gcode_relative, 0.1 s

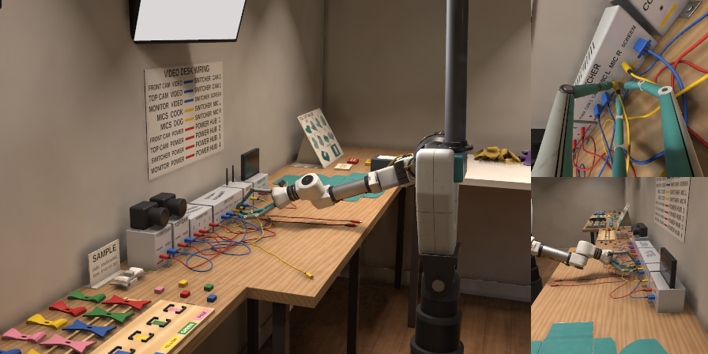R 788 -495 39, 91 10 -39, -39 -4 -92, 26, tips 0 -20 199, 16 9 200, -17 10 200. Base. Camera -145 1704 717, 35 -91 -22, -93 -36 0

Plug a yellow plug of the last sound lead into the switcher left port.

G91 G1 X-2.4 Y2.3 Z0.7 A0.2 B-3.1 C-2.0 S26.4
